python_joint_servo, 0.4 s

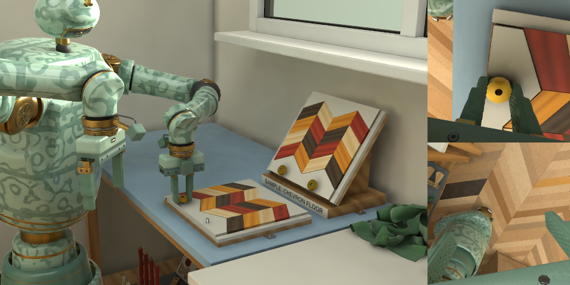R joints -3 115 21 118 142 -98 64, 416 -382 216, 0 0 -100, 0 -100 0, 110. L joints 91 19 -91 110 112 -108 77, 423 29 47, 0 0 -100, 75 67 0, 27. Torso joints 231. Base. Camera 925 -1316 628, -28 92 -29, 96 29 0
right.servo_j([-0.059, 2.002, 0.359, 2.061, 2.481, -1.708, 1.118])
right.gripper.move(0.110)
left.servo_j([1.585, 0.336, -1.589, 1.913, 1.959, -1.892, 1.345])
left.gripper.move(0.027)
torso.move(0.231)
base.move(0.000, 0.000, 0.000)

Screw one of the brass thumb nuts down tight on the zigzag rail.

right.servo_j([-0.062, 2.003, 0.360, 2.060, 2.480, -1.706, 1.117])
left.servo_j([1.475, 0.329, -1.476, 1.903, 1.967, -2.047, 0.488])
left.gripper.move(0.019)
